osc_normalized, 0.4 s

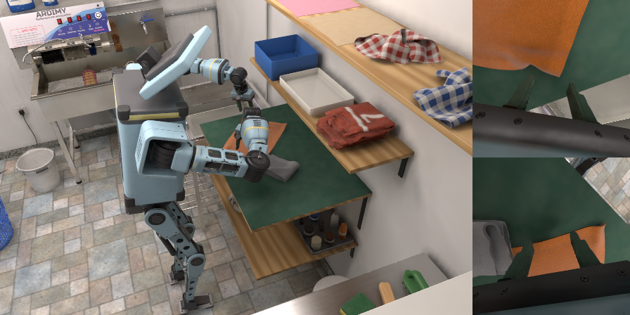R 380 16 957, -14 14 -98, -76 62 20, 60. L 494 333 961, 14 -1 -99, -73 67 -11, 54. Base. Camera -31 -1358 2092, 20 75 -64, 95 -30 -5

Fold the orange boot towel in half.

[-0.162, 0.357, -0.005, -0.024, -0.133, -0.037, 0.02, 0.000, 0.000, 0.000, 0.000, 0.000, 0.000, 0.02, 0.000, 0.000, 0.000]
